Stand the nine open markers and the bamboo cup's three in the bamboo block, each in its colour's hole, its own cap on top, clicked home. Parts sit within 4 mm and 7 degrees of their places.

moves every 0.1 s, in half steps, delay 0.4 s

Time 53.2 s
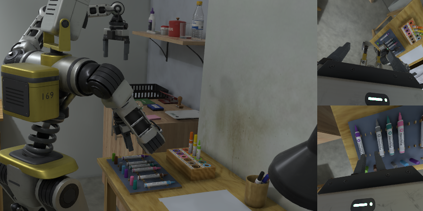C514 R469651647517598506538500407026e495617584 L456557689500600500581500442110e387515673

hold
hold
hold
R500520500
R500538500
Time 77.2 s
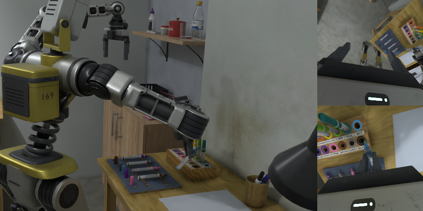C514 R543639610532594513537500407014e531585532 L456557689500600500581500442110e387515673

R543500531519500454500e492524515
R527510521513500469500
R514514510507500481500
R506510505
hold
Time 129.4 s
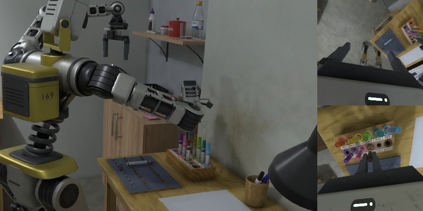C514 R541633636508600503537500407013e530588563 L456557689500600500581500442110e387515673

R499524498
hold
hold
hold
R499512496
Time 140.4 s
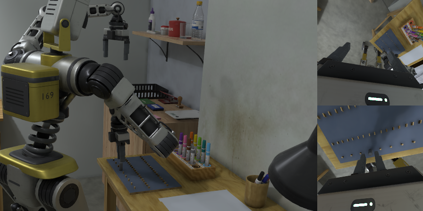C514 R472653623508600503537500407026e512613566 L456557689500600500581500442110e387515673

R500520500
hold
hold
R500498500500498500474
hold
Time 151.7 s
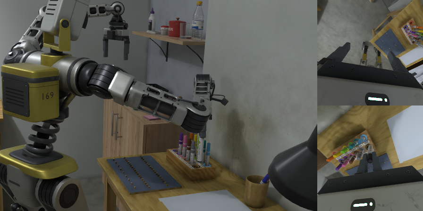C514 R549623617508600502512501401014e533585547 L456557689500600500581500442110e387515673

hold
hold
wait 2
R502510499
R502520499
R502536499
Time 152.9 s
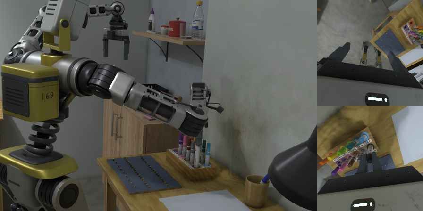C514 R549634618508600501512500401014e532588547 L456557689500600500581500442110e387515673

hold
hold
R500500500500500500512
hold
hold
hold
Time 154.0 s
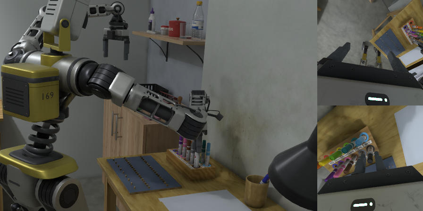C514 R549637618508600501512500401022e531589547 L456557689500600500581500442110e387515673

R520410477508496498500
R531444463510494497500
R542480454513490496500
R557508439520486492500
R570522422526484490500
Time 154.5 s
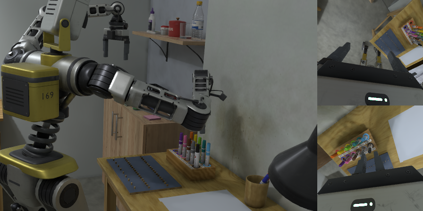C514 R551613615509599505515504401023e535580545 L456557689500600500581500442110e387515673

R577524411528480489500
R581522408530480489500
R581522410530480489500
R583522410530480489500
R585520407531482486500e476456470
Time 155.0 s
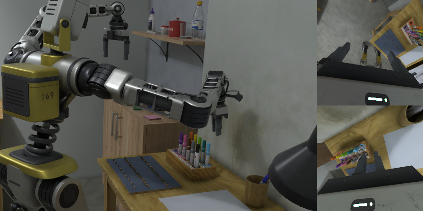C514 R569615594515595529531523408023e530568517 L456557689500600500581500442110e387515673

R583520408531482486500e488502481
R576520414528482487500e500528494
R568520423526482490500
R562520429524484490500
R550526445520486490500
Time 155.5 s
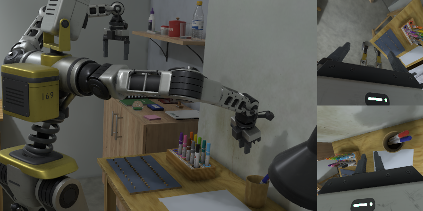C514 R589620571518582554548541422023e522552504 L456557689500600500581500442110e387515673

R535532464514488491500
R517536486509494495500
R502532501
R497518505
R499506502500500500500
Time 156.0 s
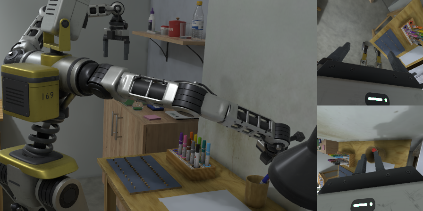C514 R604626554515568572562551440023e527564512 L456557689500600500581500442110e387515673

hold
hold
hold
hold
hold
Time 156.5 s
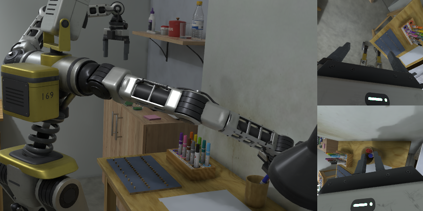C514 R604631555515566573562551441023e528568514 L456557689500600500581500442110e387515673

R498512507
R493524512499500498500
R489534518
R487534519
R490530516
R493520511
R497510505499500498500
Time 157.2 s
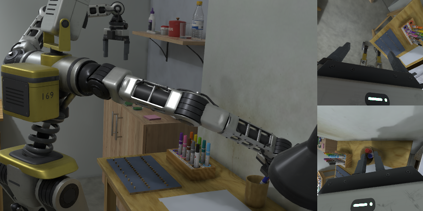C514 R603635557516566573563551441023e528570514 L456557689500600500581500442110e387515673

hold
hold
R500500500500500500477
hold
hold
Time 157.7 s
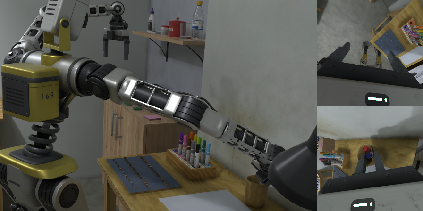C514 R601640560516566573563550441023e528572514 L456557689500600500581500442110e387515673

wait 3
R507478488
R515450473
R523422459
R526410454
R520422464498502501500
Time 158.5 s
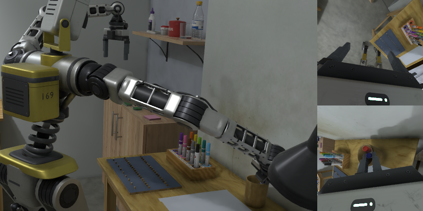C514 R601638559516566573563550441013e527571513 L456557689500600500581500442110e387515673

R507444489495502504500
R490454530483504507500
R474458566472506513500
R463462591467506514500
R461466604465506515500
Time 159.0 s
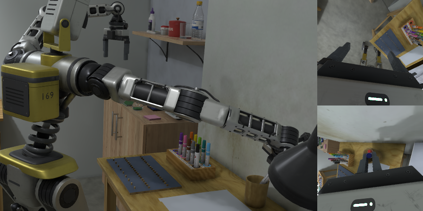C514 R606619550516568572562549439013e527564511 L456557689500600500581500442110e387515673

R459472611460508514500
R457474613459512515500
R455476614460512512500
R451478613463510509500
R445482613468510506500
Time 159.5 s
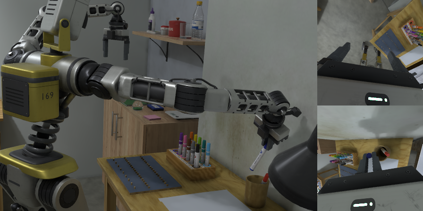C514 R598609571509586550554538425013e529564514 L456557689500600500581500442110e387515673

R440484612472510504500
R433484610477508501500
R426484608482506495500
R419486604490506488500
R415486599497506484500
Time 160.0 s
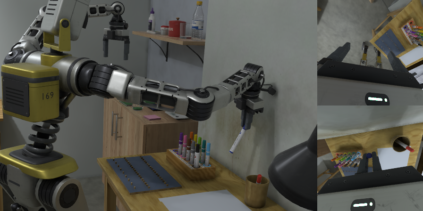C514 R583603606503599515542512410013e537570545 L456557689500600500581500442110e387515673

R410488595504502480500e489504552
R404488590509500474500
R399490587512500471500
R399492585513500473500
R407498579511500476500
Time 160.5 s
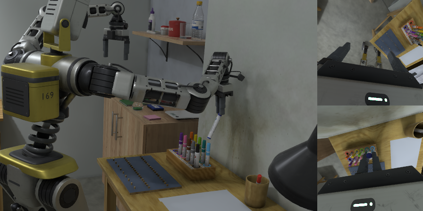C514 R564599632514599506538501407013e535571566 L456557689500600500581500442110e387515673

R419506569512500478500
R437536553509500481500
R455572539506500486500e478532523
R475600522e485542505
R490612509e489548491
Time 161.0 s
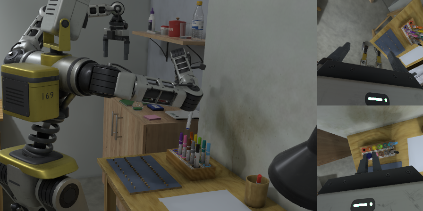C514 R537597657540590517538500407013e528574582 L456557689500600500581500442110e387515673

R496592501e492540488
R498560499
R499528498
R502510499
hold
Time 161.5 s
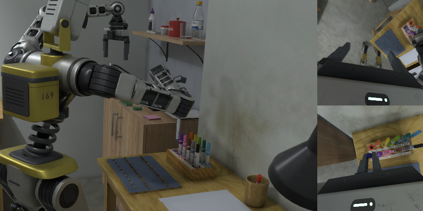C514 R530620662546587518537500407013e524585583 L456557689500600500581500442110e387515673

hold
hold
hold
hold
R500502500
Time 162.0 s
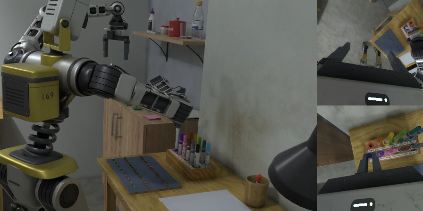C514 R530625662546587519538500407013e524586583 L456557689500600500581500442110e387515673

R500506500499500502500
R500510500
R500512500
R498512501
R500508500
R500504500
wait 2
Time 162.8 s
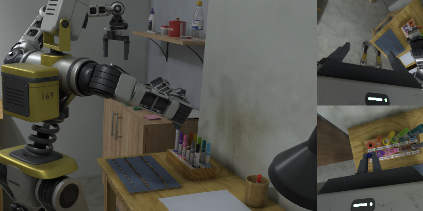C514 R530628662545587518538500407013e523587583 L456557689500600500581500442110e387515673

R500520500
R500538500
R500540500
R500530500
R500518500
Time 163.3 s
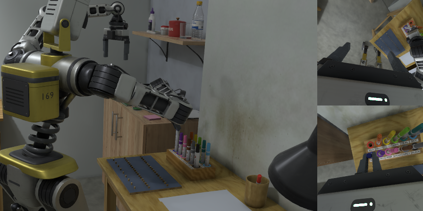C514 R530631662545587518538500407013e523588582 L456557689500600500581500442110e387515673

hold
hold
hold
R500500500500500500513
hold
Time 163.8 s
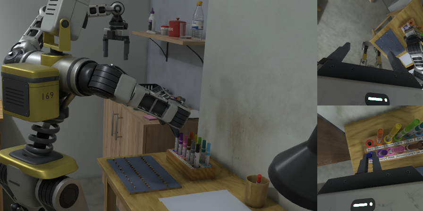C514 R530637662545587518538500407013e522591582 L456557689500600500581500442110e387515673

hold
hold
R500484500500500500497
R499458498
R506426492e518466499
R511396482501500502500e526454490
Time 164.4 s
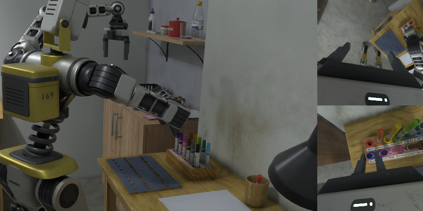C514 R530637662545587518538500407026e522591582 L456557689500600500581500442110e387515673

R519394467504500505500e530456476
R530418449505502509500
R545454428505502511500
R556488410507502515500
R563512397507502517500
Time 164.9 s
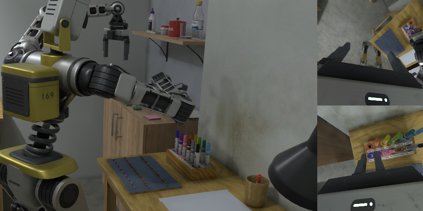C514 R532616658544588520538502407023e527583579 L456557689500600500581500442110e387515673

R565522390509502516500
R566524388509502516500
R568522387508502519500
R568522387508502519500
R568522387510502518500
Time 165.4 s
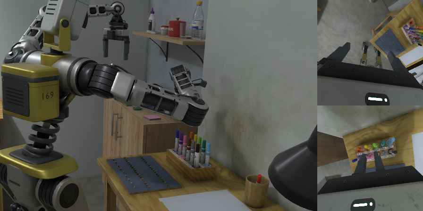C514 R547612633532591526535514407023e534581549 L456557689500600500581500442110e387515673

R565524386510502518500
R567522385510502518500
R568520387509502516500
R568520387509502516500
R568522387508502519500
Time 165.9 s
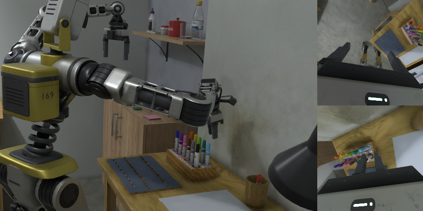C514 R566620599515593534530529409023e529567516 L456557689500600500581500442110e387515673

R568522387510502518500
R564524395509500516500
R560524402509500514500
R548526425506500513500
R533526457503502510500
